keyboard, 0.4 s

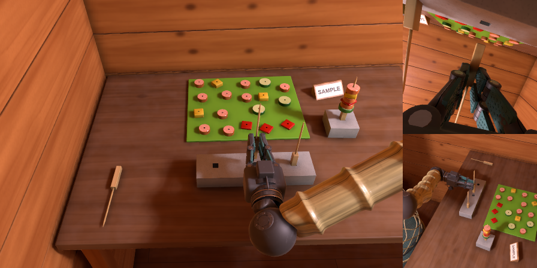R 109 595 531, -1 8 100, -100 0 -1, 13. Base. Camera 725, -3 72 69, 100 4 0

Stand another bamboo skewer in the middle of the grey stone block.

> f9 w1 x13
